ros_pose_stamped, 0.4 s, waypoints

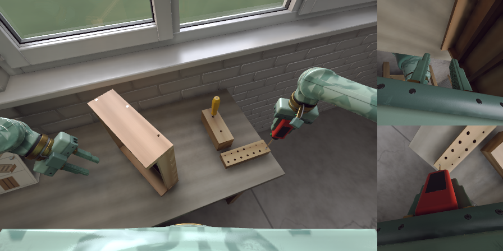R 458 -333 187, 0 0 -100, 26 96 0, 42. L 316 308 188, -3 -57 -82, 65 -64 42, 38. Base. Head 0 55. Camera 108 1 704, 57 0 -82, 0 -100 0
right_pose: {position: {x: 0.4577, y: -0.3331, z: 0.1867}, orientation: {x: -0.133, y: -0.991, z: -0.001, w: 0.002}}
right_gripper: {position: 0.0418}
left_pose: {position: {x: 0.3160, y: 0.3084, z: 0.1875}, orientation: {x: 0.897, y: 0.324, z: -0.115, w: 0.277}}
left_gripper: {position: 0.0384}
base: {forward: 0.0000, left: 0.0000, turn_left: 0.000}
head: {pan: 0.000, tilt: 0.960}

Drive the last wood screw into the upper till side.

right_pose: {position: {x: 0.4569, y: -0.3333, z: 0.1844}, orientation: {x: -0.133, y: -0.991, z: -0.001, w: 0.003}}
right_gripper: {position: 0.0319}
left_pose: {position: {x: 0.3166, y: 0.3082, z: 0.1876}, orientation: {x: 0.897, y: 0.324, z: -0.115, w: 0.277}}
head: {pan: -0.002, tilt: 0.960}
